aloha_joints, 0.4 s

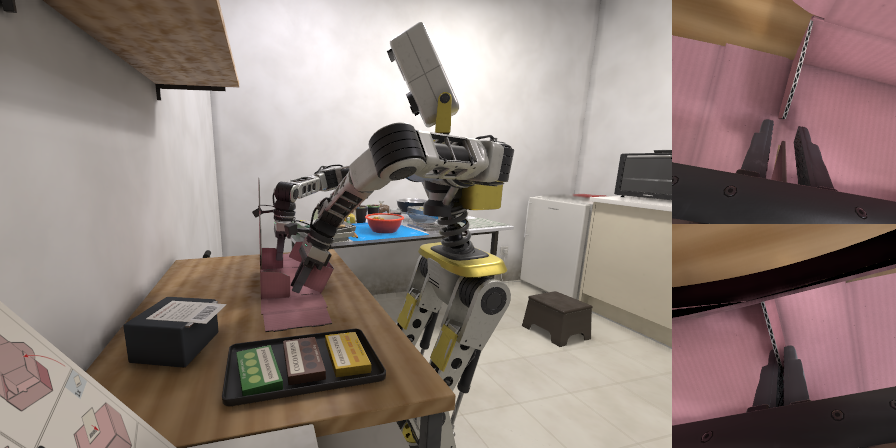R joints 75 34 -85 89 70 -81 57, 509 -147 894, 15 0 -99, -1 -100 0, 3. L joints 97 24 -122 105 57 -58 96, 482 81 881, 46 -2 -89, -2 -100 1, 24. Torso joints 435. Base. Camera 574 879 1202, -24 -95 -20, -97 24 0
[1.690, 0.413, -2.138, 1.840, 0.989, -1.012, 1.674, 0.22, 1.303, 0.590, -1.484, 1.552, 1.226, -1.420, 0.988, 0.03, 0.435, 0.000, 0.000, 0.000]

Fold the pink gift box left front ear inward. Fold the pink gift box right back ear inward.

[1.652, 0.389, -2.143, 1.743, 0.947, -0.978, 1.650, 0.22, 1.293, 0.584, -1.488, 1.531, 1.226, -1.410, 0.980, 0.04, 0.434, 0.000, 0.000, 0.000]
